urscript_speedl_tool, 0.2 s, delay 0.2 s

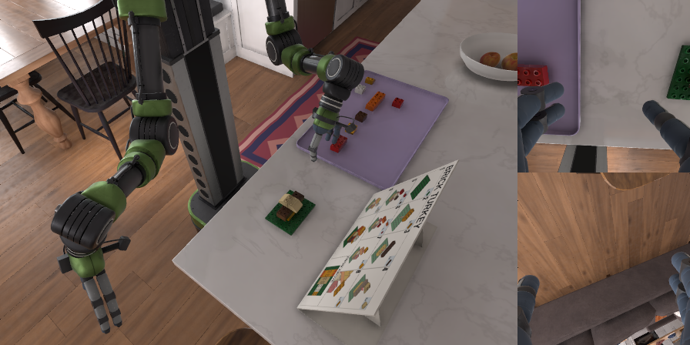R -383 689 227, -4 88 -48, 70 -32 -64, 126, tips 0 -75 146, 12 74 147, -12 74 147. L 141 760 696, 0 100 -1, -63 -1 -78, 78, tips 0 48 146, 12 -47 147, -12 -47 147. Base. Camera 872, -5 78 62, 100 7 0

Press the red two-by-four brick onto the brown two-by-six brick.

speedl(in_tool([0.000, 0.000, 0.000, 0.00, 0.00, 0.00]), a=5) # right
rq_move(0) # right
set_thumb([0.000, 0.000, 0.000]) # right
set_index([0.000, 0.000, 0.000]) # right
set_middle([0.000, 0.000, 0.000]) # right
speedl(in_tool([-0.016, -0.192, 0.087, 0.02, 0.00, -0.04]), a=5) # left
rq_move(97) # left
set_thumb([0.000, 0.000, 0.000]) # left
set_index([0.000, 0.000, 0.000]) # left
set_middle([0.000, 0.000, 0.000]) # left
set_base([0.000, 0.000, 0.00])
